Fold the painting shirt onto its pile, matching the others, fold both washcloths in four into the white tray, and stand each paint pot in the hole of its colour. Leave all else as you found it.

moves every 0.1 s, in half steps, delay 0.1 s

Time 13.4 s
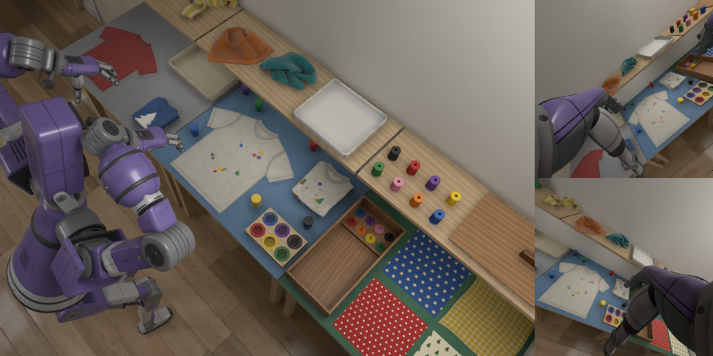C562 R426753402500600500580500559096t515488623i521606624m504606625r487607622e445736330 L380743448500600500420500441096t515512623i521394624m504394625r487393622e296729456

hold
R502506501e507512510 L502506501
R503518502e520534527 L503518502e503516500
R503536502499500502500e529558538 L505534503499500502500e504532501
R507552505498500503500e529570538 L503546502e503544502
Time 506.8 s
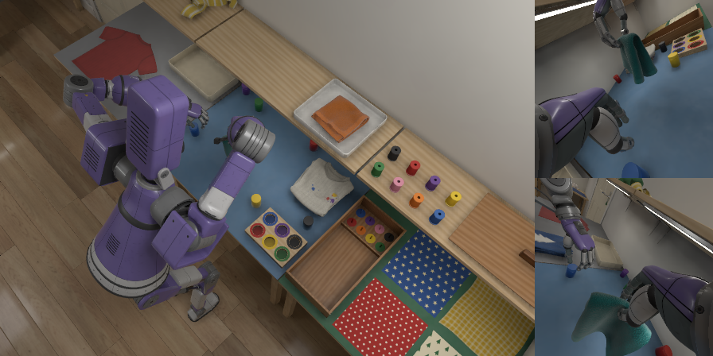C562 R474847479499599510496490599007t513539622i521560624m504561625r488558622e492744406 L430873509514599499401514506028t515474624i521432626m504431625r487431622e338796490

hold
R500500500500502500500
hold
hold
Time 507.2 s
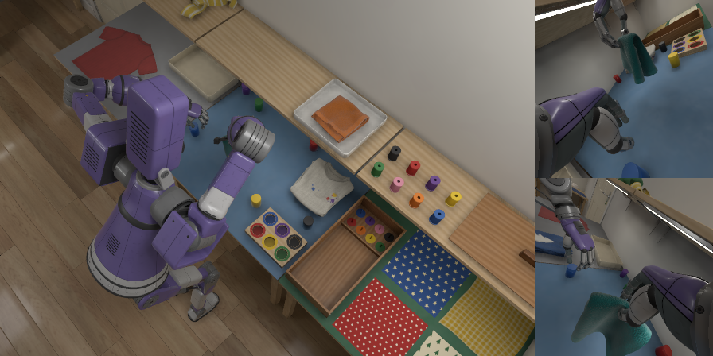C562 R474847479499599510497490599007t513539622i521560624m504561625r488558622e492744406 L430873509514599499401514506028t515474624i521432626m504431625r487431622e338796490

hold
hold
hold
hold
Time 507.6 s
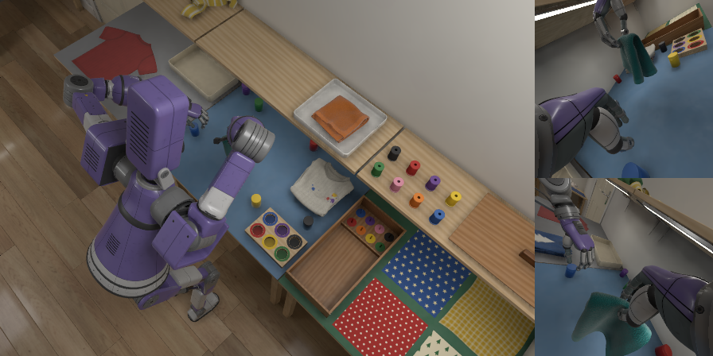C562 R474847479499599510497490599007t513539622i521560624m504561625r488558622e492744406 L430873509514599499401514506028t515474624i521432626m504431625r487431622e338796490

hold
hold
hold
R502490497503506500500
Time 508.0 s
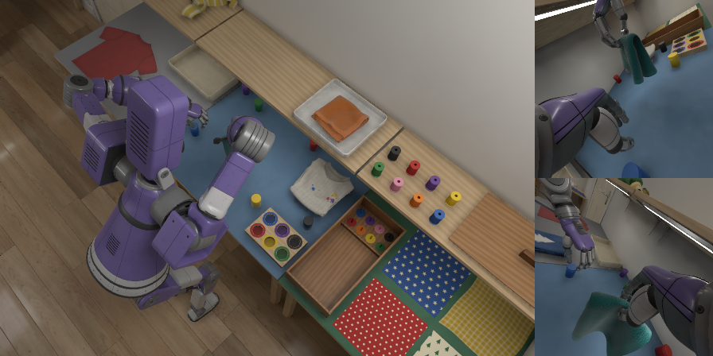C562 R474847479499599510497490599007t513539622i521560624m504561625r488558622e492744406 L430873509514599499401514506028t515474624i521432626m504431625r487431622e338796490

R505476496504512498500
R507462493507520497500e490472480
R510454490508524499500e491470474
R512450487508528499500e492468470
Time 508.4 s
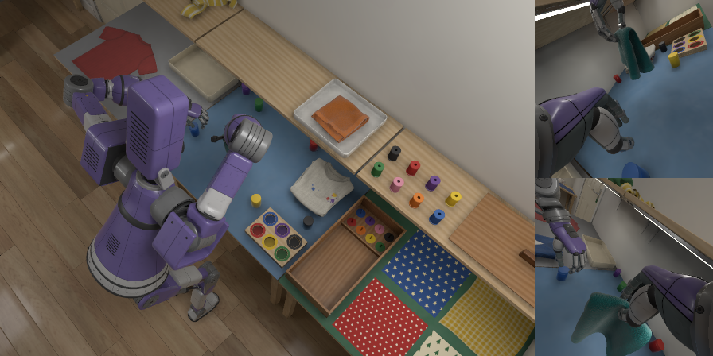C562 R475842478501599514506486599007t513539622i521560624m504561625r488558622e490740404 L430873509514599499401514506028t515474624i521432626m504431625r487431622e338796490

R515448486510528497500e489466467
R513448485510528497500e492470467
R516448484508528499500e493472465
R516446484508528499500t504510497e496474465
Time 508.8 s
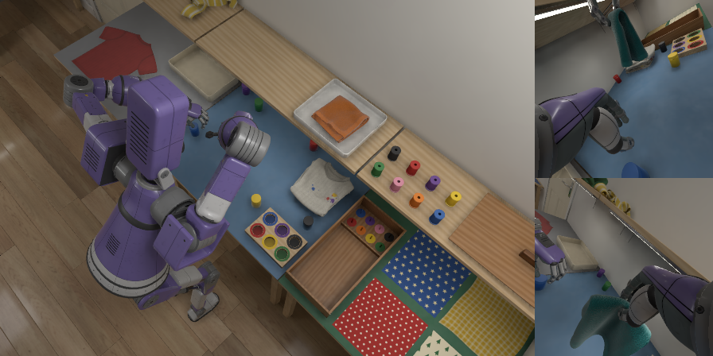C562 R479830475506598520528479594007t512539622i521560624m504561625r488558622e489733396 L430873509514599499401514506028t515474624i521432626m504431625r487431622e338796490

R517446483508528499500e507480463
R517446480507526497500e522490459
R517446480507522497500e531498456
R520446480504516498500m500496499e538504451
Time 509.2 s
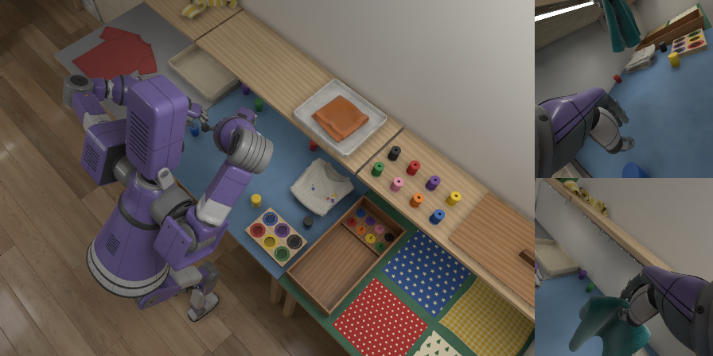C562 R482820472511597524542474587007t512539622i521560624m504561625r488558622e491730389 L430873509514599499401514506028t515474624i521432626m504431625r487431622e338796490

R521440478503510500500e542506444
R522438476501506498500r500499500e543510440
R523436475501506498500e541512439
R525438471501506498500e537516441
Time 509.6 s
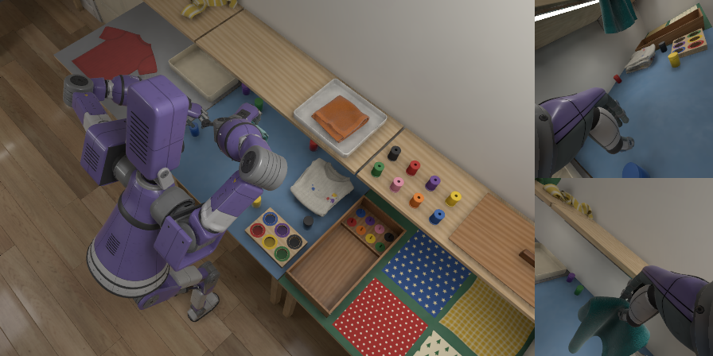C562 R486807467514596525548471583007t512539623i521560624m504561625r488558622e499731378 L430873509514599499401514506028t515474624i521432626m504431625r487431622e338796490

R525436471503506500500e533516440
R526438470500506500500e529518442
R529438466500506500500e528520444
R529438466501506498500e529524449
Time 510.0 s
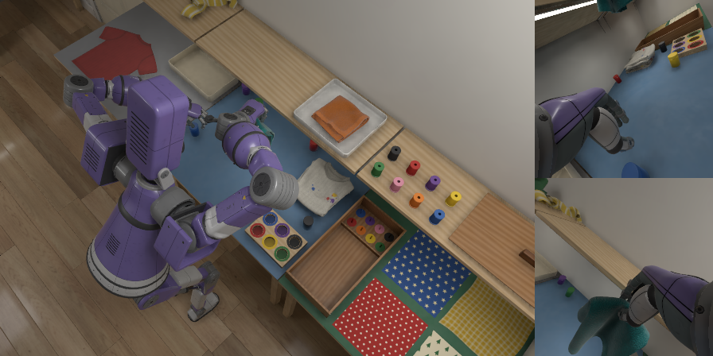C562 R492795461515596525551471581007t512539623i521560624m504561625r488557622e506735366 L430874509514599499401514506028t515474624i521432626m504431625r487431622e338796490

R529440466503508500500e530530455
R532446466501508498500e531536460
R533448467501506498500e529538466
R536452467500506500500e526538470
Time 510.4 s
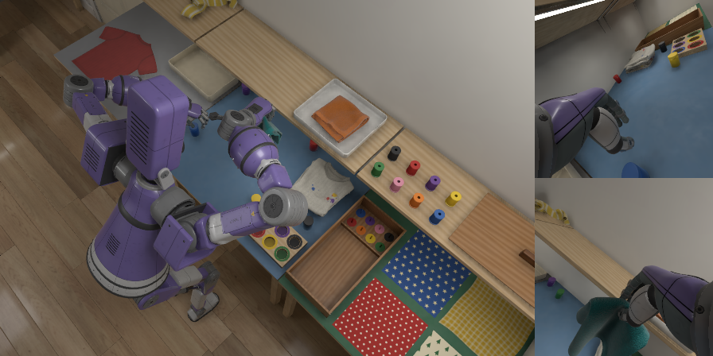C562 R498783454517595526555469578007t512539623i521560624m504561625r488557622e512741356 L430873509514599499401514506028t515474624i521432626m504431625r487431622e338796490

R538454468499506502500e525538476
R542456469499506502500e523538482
R545458471497508500500e523536482
R550460472497508500500i499493498e518532488
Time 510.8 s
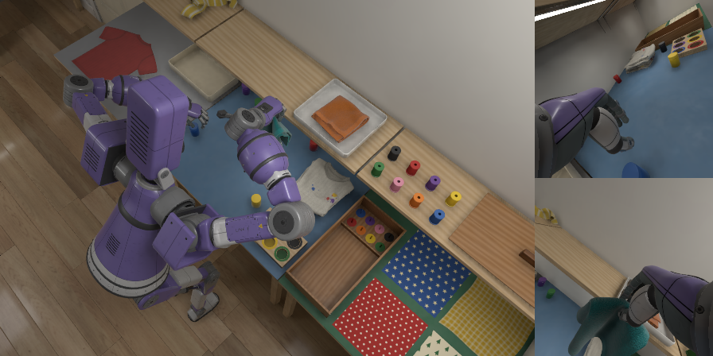C562 R506773447517595525558470576007t512539623i521560624m504561625r488557622e517749351 L430873509514599499401514506028t515474624i521432626m504431625r487431622e338796490

R551462473497506500500e519534491
R556464473499506502500t504511496e517536493
R561466472500508500500e516534494
R563466474500508500500
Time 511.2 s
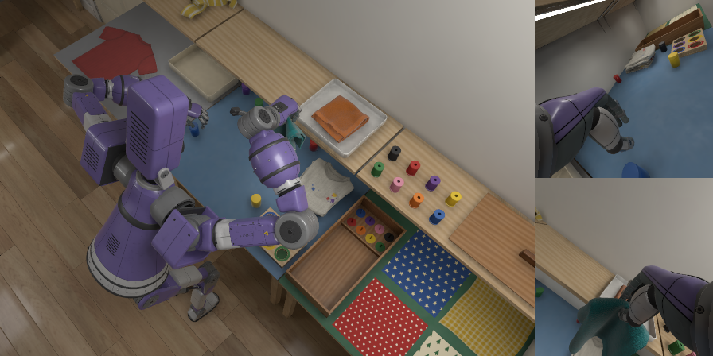C562 R517766441518596522562472573007t512539623i521560624m504561625r488557622e521756348 L430874509514599499401514506028t515474624i521432626m504431625r487431622e338796490

R563466474500506500500
R555476478497506500500
R542482483
R523490492
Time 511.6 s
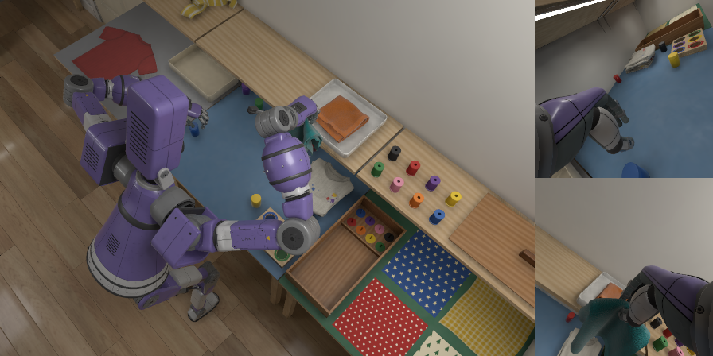C562 R529760436518596521565472571007t512539623i521560624m504561625r488557622e522759346 L430873509514599499401514506028t515474624i521432626m504431625r487431622e338796490

hold
R500500500
hold
hold
